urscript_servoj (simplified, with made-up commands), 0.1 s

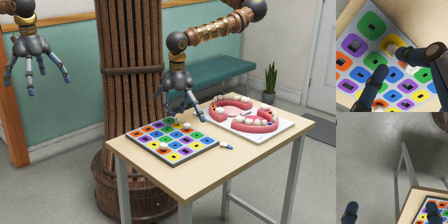R joints 74 77 -91 121 78 -96 -43, 557 -378 231, 0 0 -100, 0 100 0, 195, tips 0 -110 179, 109 0 179, 0 109 179, -109 0 179. L joints 45 72 -105 108 68 -82 10, 603 152 82, 0 0 -100, -54 84 0, 23, tips 0 21 178, 146 0 158, 0 -21 179, -145 0 158. Torso joints 410. Base. Camera 1860 -43 689, -89 11 -43, 13 99 -2
right: servoj([1.2923, 1.3366, -1.5918, 2.1124, 1.3575, -1.6716, -0.7589])
right: rq_move(0)
right: set_thumb([0.000, -0.110, 0.179])
right: set_index([0.109, 0.000, 0.179])
right: set_middle([0.000, 0.109, 0.179])
right: set_ring([-0.109, 0.000, 0.179])
left: servoj([0.7907, 1.2618, -1.8371, 1.8935, 1.1916, -1.4266, 0.1697])
left: rq_move(226)
left: set_thumb([0.000, 0.021, 0.178])
left: set_index([0.146, 0.000, 0.158])
left: set_middle([0.000, -0.021, 0.179])
left: set_ring([-0.145, 0.000, 0.158])
set_torso([0.410])
set_base([0.000, 0.000, 0.0000])

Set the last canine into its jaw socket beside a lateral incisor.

left: servoj([0.7909, 1.2349, -1.8597, 1.8651, 1.1623, -1.4058, 0.1555])
left: set_index([0.146, 0.000, 0.157])
set_base([0.000, 0.000, 0.0003])
